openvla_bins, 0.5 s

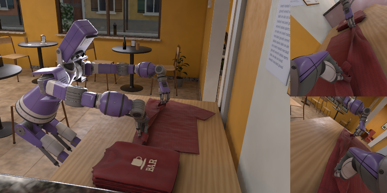R -28 199 1276, -2 93 36, 24 -35 91, 0, tips 14 38 125, 20 52 126, 5 53 126, -13 48 122. L 119 38 1630, -3 93 36, -30 -35 88, 0, tips 15 -38 125, 22 -52 126, 4 -49 125, -12 -47 122. Base. Camera 698, 3 -93 -36

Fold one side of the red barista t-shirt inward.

134 142 132 128 129 129 0 128 128 128 128 128 128 128 128 128 128 128 128 138 157 137 128 129 127 2 128 128 128 128 128 128 128 128 128 128 128 128 128 128 128
